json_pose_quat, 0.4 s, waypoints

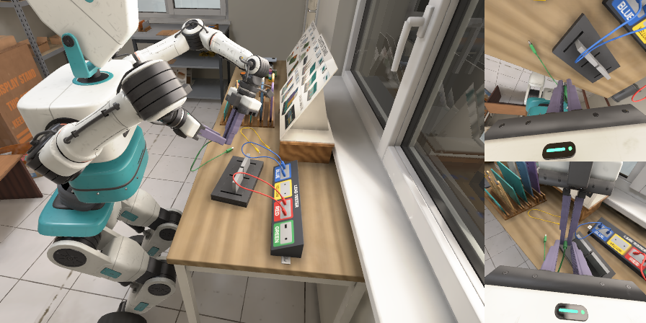R 392 44 141, 65 36 -67, 49 -87 0, 28. L 420 59 124, -40 -23 -89, 49 -87 0, 9. Base. Camera 417 -762 657, 5 79 -61, 100 -7 0
{"right": {"position": [0.392, 0.044, 0.141], "rotation": [0.103, -0.884, -0.232, -0.393], "gripper": 0.028}, "left": {"position": [0.420, 0.059, 0.124], "rotation": [0.060, 0.940, 0.246, -0.231], "gripper": 0.009}, "base": [0.000, 0.000, 0.000]}

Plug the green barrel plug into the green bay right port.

{"right": {"position": [0.395, 0.045, 0.131], "rotation": [0.104, -0.884, -0.231, -0.393]}, "left": {"gripper": 0.000}}
